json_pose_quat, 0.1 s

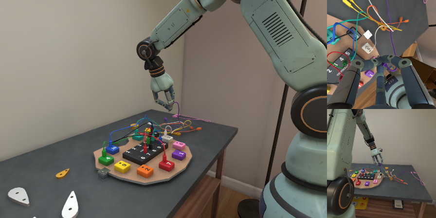R 442 -96 936, -16 -36 -92, -90 -33 29, 2, tips 0 -7 143, 11 2 145, -10 2 145. Base. Camera 34 569 1143, 53 -80 -27, -83 -56 3
{"arm": {"position": [0.442, -0.096, 0.936], "rotation": [0.201, 0.816, -0.541, 0.033], "gripper": 0.002, "thumb": [0.000, -0.007, 0.143], "index": [0.011, 0.002, 0.145], "middle": [-0.010, 0.002, 0.145]}, "base": [0.000, 0.000, 0.000]}

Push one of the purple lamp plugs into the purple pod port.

{"arm": {"position": [0.420, -0.068, 0.933], "rotation": [0.235, 0.843, -0.484, -0.004], "gripper": 0.018, "thumb": [0.000, 0.005, 0.135], "index": [-0.021, -0.007, 0.121], "middle": [0.022, -0.008, 0.120]}}
